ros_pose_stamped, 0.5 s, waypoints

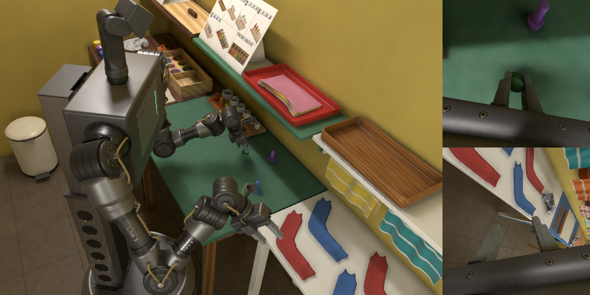R 549 -251 270, 69 -6 -72, 72 -6 69, 50. L 454 369 66, 40 12 -91, 29 -96 0, 17. Base. Camera 435 -893 1155, -6 75 -66, 99 12 5
right_pose: {position: {x: 0.5487, y: -0.2511, z: 0.2703}, orientation: {x: 0.685, y: 0.626, z: 0.252, w: 0.276}}
right_gripper: {position: 0.0504}
left_pose: {position: {x: 0.4544, y: 0.3688, z: 0.0656}, orientation: {x: -0.966, y: -0.144, z: -0.213, w: 0.031}}
left_gripper: {position: 0.0171}
base: {forward: 0.0000, left: 0.0000, turn_left: 0.000}

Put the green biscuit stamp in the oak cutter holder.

right_pose: {position: {x: 0.5486, y: -0.2508, z: 0.2704}, orientation: {x: 0.685, y: 0.626, z: 0.252, w: 0.276}}
left_pose: {position: {x: 0.4053, y: 0.5538, z: 0.0804}, orientation: {x: -0.934, y: -0.284, z: -0.209, w: 0.062}}
left_gripper: {position: 0.0143}
